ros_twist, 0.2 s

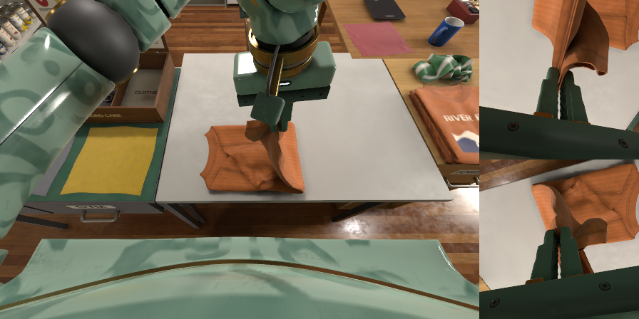R 336 -66 1080, 1 -15 -99, 2 99 -15, 5. L 545 -67 1080, 1 -15 -99, 1 99 -15, 5. Base. Head 0 63. Camera 134 0 1342, 45 0 -89, 0 -100 0

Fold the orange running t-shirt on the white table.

right_twist: {linear: {x: -0.001, y: -0.077, z: 0.065}, angular: {x: -0.12, y: -0.01, z: -0.02}}
right_gripper: {position: 0.007}
left_twist: {linear: {x: -0.001, y: -0.078, z: 0.068}, angular: {x: -0.09, y: 0.01, z: 0.00}}
left_gripper: {position: 0.007}
cmd_vel: {linear: {x: 0.000, y: 0.000}, angular: {z: 0.00}}
head: {pan: 0.00, tilt: 0.00}
